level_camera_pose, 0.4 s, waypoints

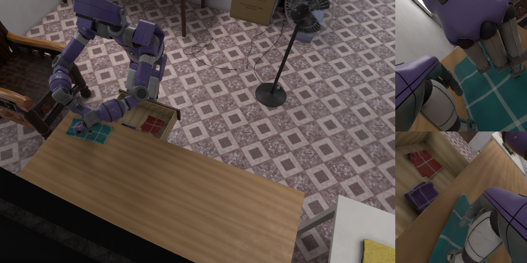R -637 1341 881, -2 99 -14, 96 -2 -28, 27, tips 15 18 125, 15 76 125, 6 43 74, -10 40 66. L -640 1342 785, -6 99 -13, 96 2 -27, 27, tips 15 -18 124, 15 -76 125, 6 -44 74, -10 -40 66. Base. Camera 2184, 1 86 52, 100 -1 0
R341835470498599486596498472027t500500500i500500500m500500500r500500500 L340835446494599487596502473027t500500500i500500500m500500500r500500500 B500500500

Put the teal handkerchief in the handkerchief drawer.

R343842469498599486596498473026 L337842447494599487596502472027m500500499
